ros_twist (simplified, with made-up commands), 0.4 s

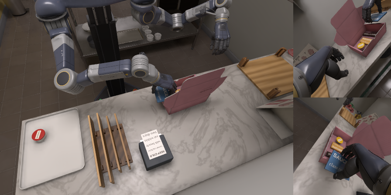R 452 196 939, 0 3 -100, 13 99 3, 69, tips 15 -3 125, 21 81 125, 4 82 125, -13 79 121, -28 78 109. L 329 541 1007, 16 -6 -99, -93 34 -17, 42, tips 15 -18 124, 21 -75 126, 4 -76 125, -13 -76 122, -27 -78 109. Base. Camera 858 -52 1567, -52 20 -83, 33 94 3

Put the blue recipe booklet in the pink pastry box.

right_twist: {linear: {x: -0.001, y: 0.200, z: -0.033}, angular: {x: -0.01, y: -0.01, z: 0.39}}
right_gripper: {position: 0.055}
right_thumb: {thumb_x: 0.000, thumb_y: 0.000, thumb_z: 0.000}
right_index: {index_x: 0.000, index_y: 0.000, index_z: 0.000}
right_middle: {middle_x: 0.000, middle_y: 0.000, middle_z: 0.000}
right_ring: {ring_x: 0.000, ring_y: 0.000, ring_z: 0.000}
right_little: {little_x: 0.000, little_y: 0.000, little_z: 0.000}
left_twist: {linear: {x: 0.000, y: 0.000, z: 0.000}, angular: {x: 0.00, y: 0.00, z: 0.00}}
left_gripper: {position: 0.042}
left_thumb: {thumb_x: 0.000, thumb_y: 0.000, thumb_z: 0.000}
left_index: {index_x: 0.000, index_y: 0.000, index_z: 0.000}
left_middle: {middle_x: 0.000, middle_y: 0.000, middle_z: 0.000}
left_ring: {ring_x: 0.000, ring_y: 0.000, ring_z: 0.000}
left_little: {little_x: 0.000, little_y: 0.000, little_z: 0.000}
cmd_vel: {linear: {x: 0.000, y: 0.000}, angular: {z: 0.000}}
